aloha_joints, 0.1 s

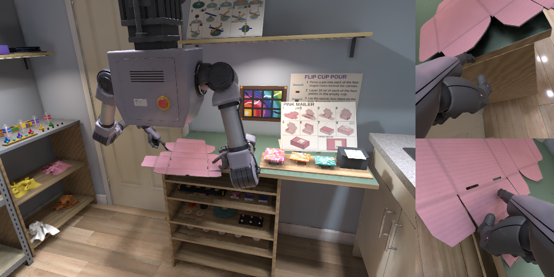R joints -20 16 117 -149 75 143, 296 -169 814, -13 -12 -98, 72 67 -18, 7, tips 32 76 90, 31 151 87, 5 44 75, -11 40 66, -27 37 61. L joints 13 31 80 -131 89 106, 447 340 841, -10 29 -95, -34 89 30, 0, tips 33 -78 95, 30 -142 97, 5 -44 74, -11 -40 66, -27 -37 60. Torso joints 741. Base. Camera -843 -442 1448, 89 28 -36, 29 -96 -4
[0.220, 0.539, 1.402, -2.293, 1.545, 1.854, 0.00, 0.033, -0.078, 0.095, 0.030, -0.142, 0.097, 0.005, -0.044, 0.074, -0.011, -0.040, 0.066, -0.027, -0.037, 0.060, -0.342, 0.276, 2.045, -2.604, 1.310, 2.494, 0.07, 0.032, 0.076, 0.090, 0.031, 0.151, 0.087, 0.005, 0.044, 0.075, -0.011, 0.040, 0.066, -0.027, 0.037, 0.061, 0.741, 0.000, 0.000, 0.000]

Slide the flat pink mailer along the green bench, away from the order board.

[0.244, 0.511, 1.387, -2.319, 1.551, 1.825, 0.00, 0.034, -0.078, 0.096, 0.030, -0.138, 0.102, 0.005, -0.044, 0.074, -0.011, -0.040, 0.066, -0.028, -0.037, 0.060, -0.335, 0.278, 2.036, -2.630, 1.345, 2.493, 0.00, 0.032, 0.076, 0.090, 0.030, 0.143, 0.099, 0.005, 0.043, 0.074, -0.011, 0.040, 0.066, -0.027, 0.037, 0.062, 0.741, 0.000, 0.000, 0.000]
